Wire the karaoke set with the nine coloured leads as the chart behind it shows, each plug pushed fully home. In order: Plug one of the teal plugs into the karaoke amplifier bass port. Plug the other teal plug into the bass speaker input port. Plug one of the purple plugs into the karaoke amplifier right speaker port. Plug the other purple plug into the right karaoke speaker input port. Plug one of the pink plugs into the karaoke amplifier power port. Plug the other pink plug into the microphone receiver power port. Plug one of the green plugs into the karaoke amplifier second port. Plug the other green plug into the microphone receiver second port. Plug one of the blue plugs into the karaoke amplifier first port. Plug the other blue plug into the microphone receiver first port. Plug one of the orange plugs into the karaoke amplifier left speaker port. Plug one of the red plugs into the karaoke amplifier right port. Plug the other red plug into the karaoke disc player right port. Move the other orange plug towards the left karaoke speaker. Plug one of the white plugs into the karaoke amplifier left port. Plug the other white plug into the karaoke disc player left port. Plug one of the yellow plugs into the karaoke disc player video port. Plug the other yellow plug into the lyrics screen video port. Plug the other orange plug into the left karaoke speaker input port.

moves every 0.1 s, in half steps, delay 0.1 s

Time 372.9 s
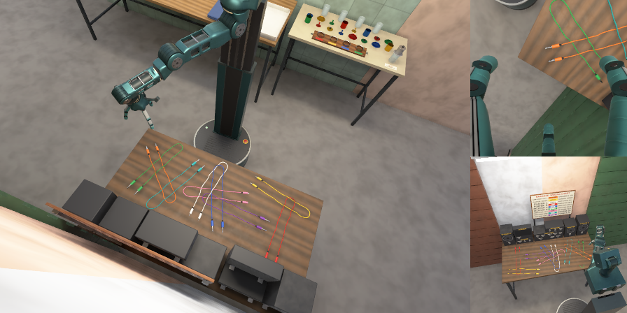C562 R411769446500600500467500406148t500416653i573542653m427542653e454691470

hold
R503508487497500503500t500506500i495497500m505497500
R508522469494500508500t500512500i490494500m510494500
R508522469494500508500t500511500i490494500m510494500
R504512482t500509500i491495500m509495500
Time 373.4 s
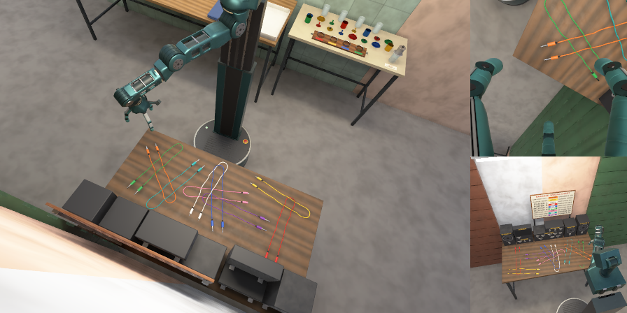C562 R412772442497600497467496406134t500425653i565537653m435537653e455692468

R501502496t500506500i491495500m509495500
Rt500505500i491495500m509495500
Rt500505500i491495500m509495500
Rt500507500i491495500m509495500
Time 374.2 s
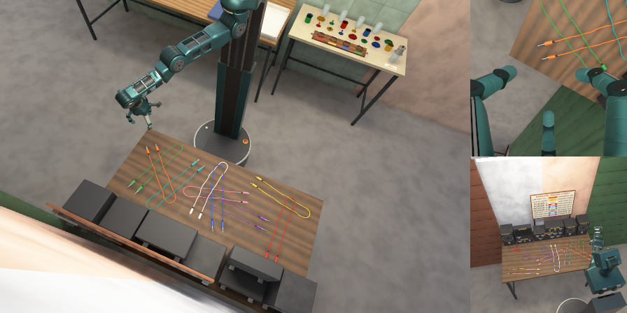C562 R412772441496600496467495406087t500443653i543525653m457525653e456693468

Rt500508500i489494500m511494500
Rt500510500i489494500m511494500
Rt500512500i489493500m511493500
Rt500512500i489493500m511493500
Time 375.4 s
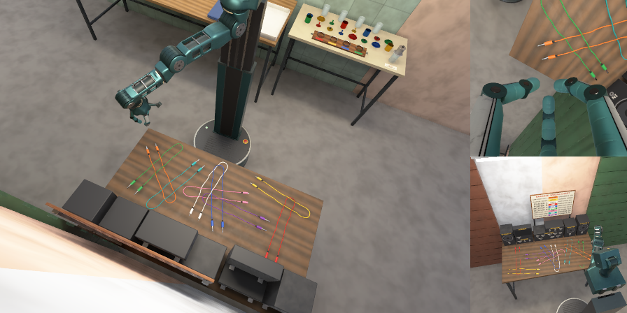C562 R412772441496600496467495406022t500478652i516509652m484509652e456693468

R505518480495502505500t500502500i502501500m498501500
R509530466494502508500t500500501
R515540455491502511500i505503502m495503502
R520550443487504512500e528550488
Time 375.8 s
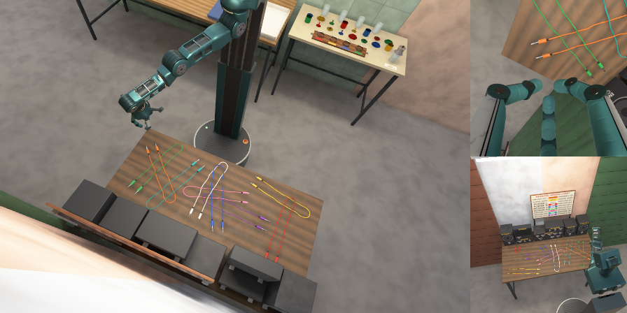C562 R414777436491599493466491406021t500480652i516509652m484509652e458697466

R525556433483506513500e537568490
R534564428481508515500e543576490
R544566424478508516500e549578491
R555570421475510513500e558582499
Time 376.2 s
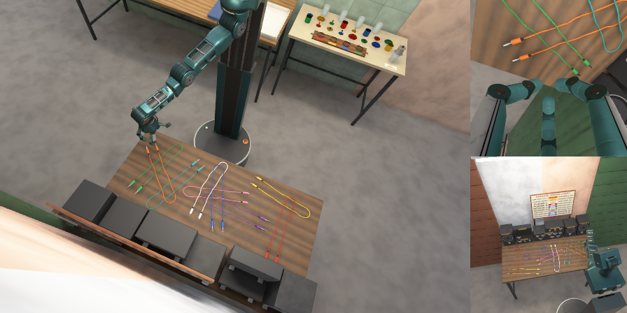C562 R420790421480596481463475410023t500480653i517510652m483510652e465709464

R568570421470512512500e564588505
R580570427468514513500e572594514
R592566434467516509500e577594525
R601562446464516506500
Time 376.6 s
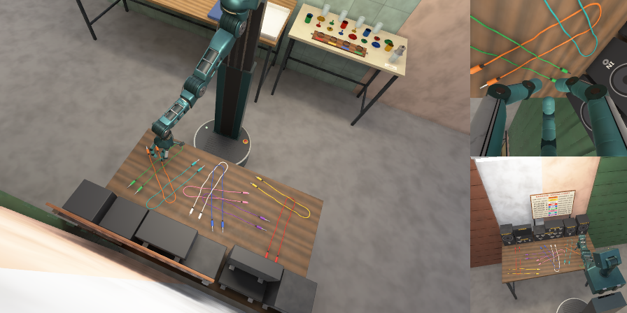C562 R435805404469588464458454422023t500480653i517510652m483510652e479727464

R609554458463518502500
R619548472464518497500
R623540487465520493500
R623530502466520489500
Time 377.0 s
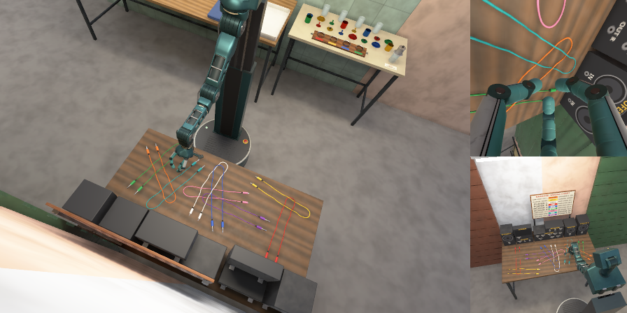C562 R459815395463577448449436443023t500480653i517510652m483510652e496747473

R624522514467520484500
R619514528468520482500
R612506540471518479500
R606500548475516476500
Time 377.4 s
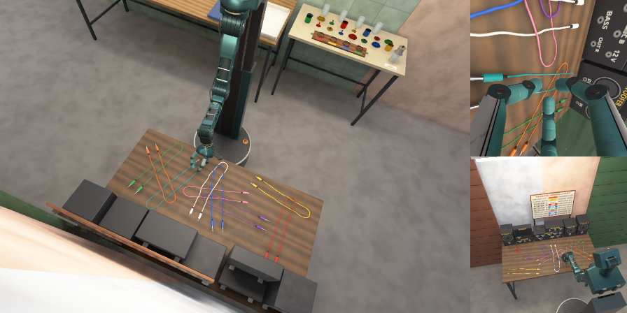C562 R488819400462567436432433470023t500480653i517510652m483510652e513763496

R597494552477516475500
R586488555481514474500
R578484558484512473500
R567482554487510475500
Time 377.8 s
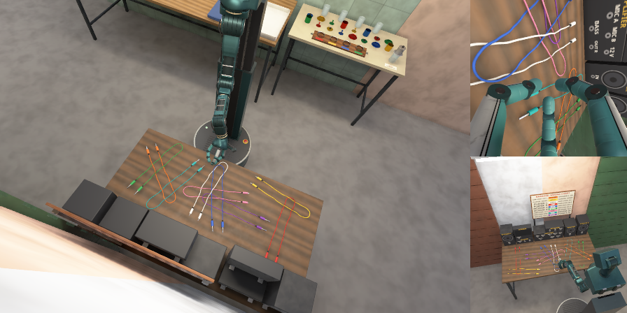C562 R506817411466564431419443486023t500480653i517510652m483510652e518767511

R557482551490508478500
R548482545491508482500
R537484538493506483500
R527488530496504486500
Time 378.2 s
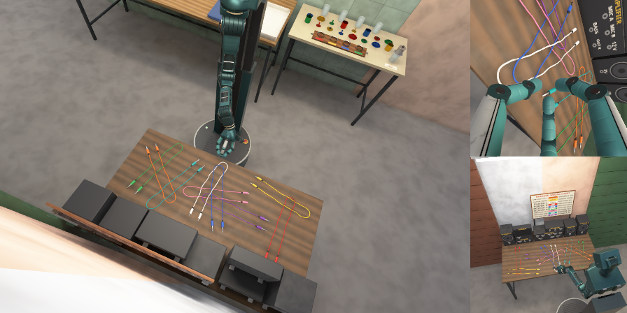C562 R518813422472564429410456496023t500480653i517510652m483510652e520767527

R518492520497502490500
R511496511498502494500
hold
hold
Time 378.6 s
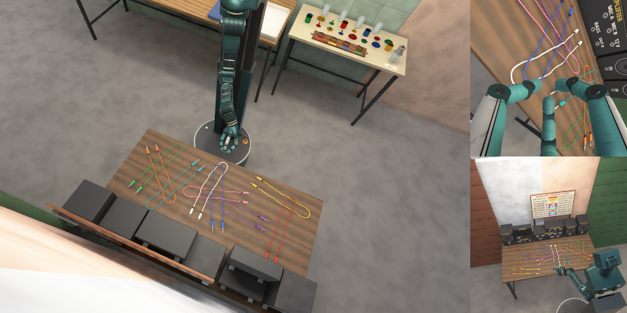C562 R522811426474565428408462499023t500480653i517510652m483510652e519767533

hold
hold
hold
R499498498498498501500
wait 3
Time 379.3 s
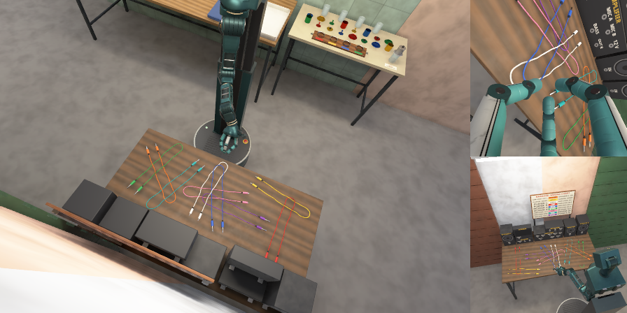C562 R522811425475564427408461498023t500480653i517510652m483510652e519767533

B502500504
B507500516
B513500534
R501502496 B519501550
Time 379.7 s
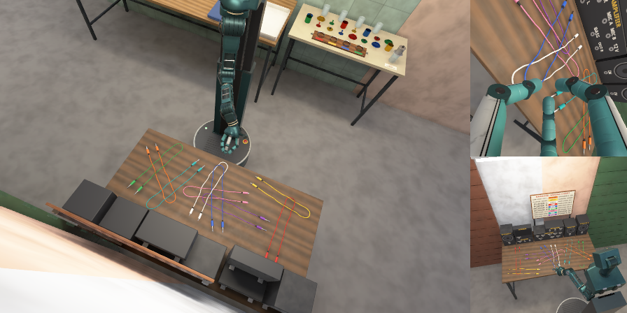C562 R525811424477564426408461495023t500480653i517510652m483510652e519767532

R503502495 B524501561
B526502565
B526502565
B524501559
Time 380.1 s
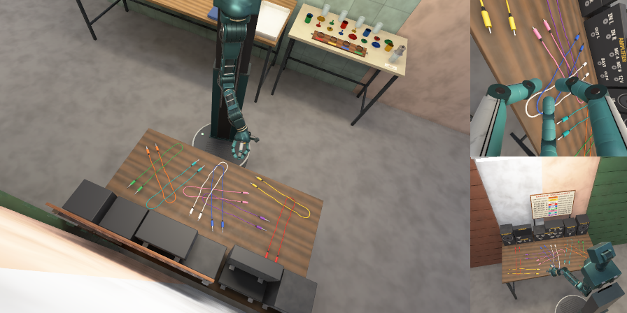C562 R544811415491564424410462478023t500480653i517510652m483510652e519767521

B520501547
B513501534
B506500516
R496498502 B507500496
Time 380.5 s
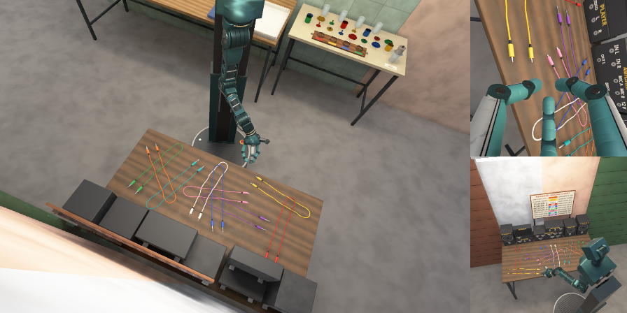C562 R559812411501564423414461467023t500480653i517510652m483510652e520767512

B517500479
B531499463
B543498449
B553497439
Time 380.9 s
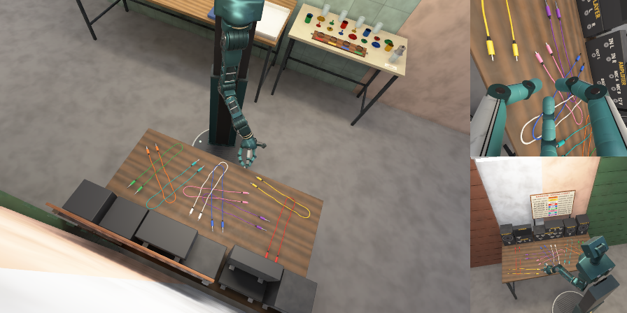C562 R549810401495563423412461474023t500480653i517510652m483510652e519767505

B559497433
R496502498 B560496430
B557496432
B553497440
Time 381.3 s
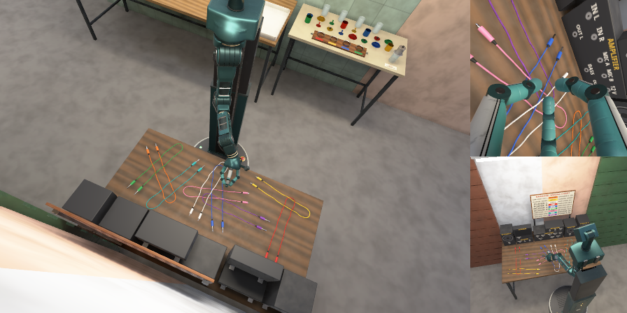C562 R521812371479564426408461492023t500480653i517510652m483510652e513767482

B544498452
B532499464
R503496503 B518499480
hold
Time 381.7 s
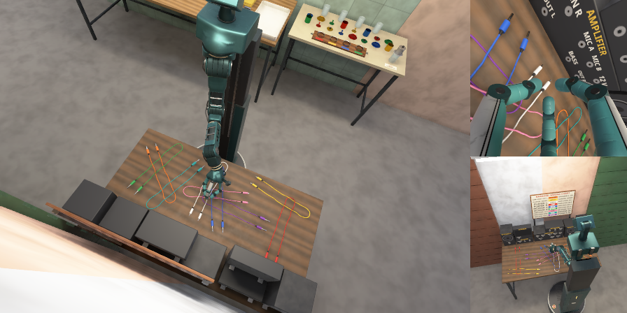C562 R498812355470564430408462505023t500480653i517510652m483510652e505767463

R507494508
hold
hold
hold
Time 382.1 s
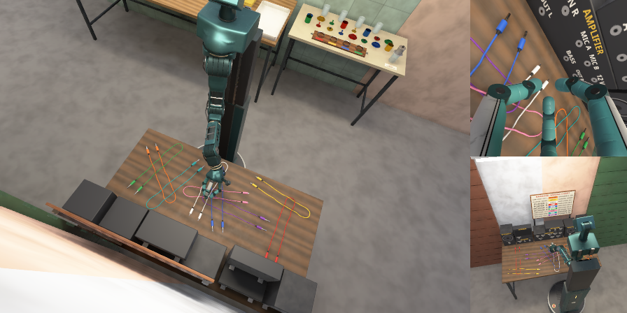C562 R500811356469564429408461505023t500480653i517510652m483510652e505767463

hold
hold
hold
hold
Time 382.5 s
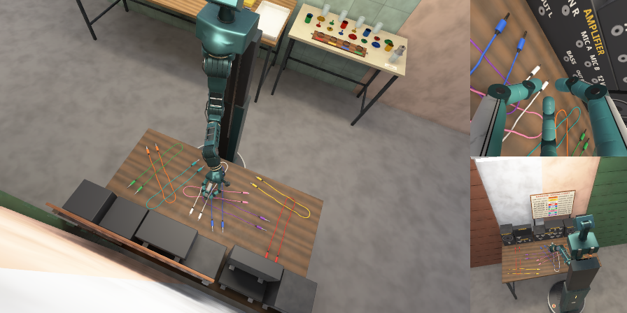C562 R499811356470564429408462505023t500480653i517510652m483510652e505767463

hold
E497502
E487506
E480509
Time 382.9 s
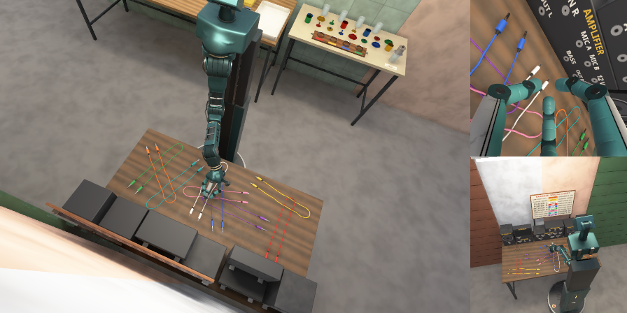C562 R499811356469564429408461505023t500480653i517510652m483510652e505767463

E482508
hold
hold
hold
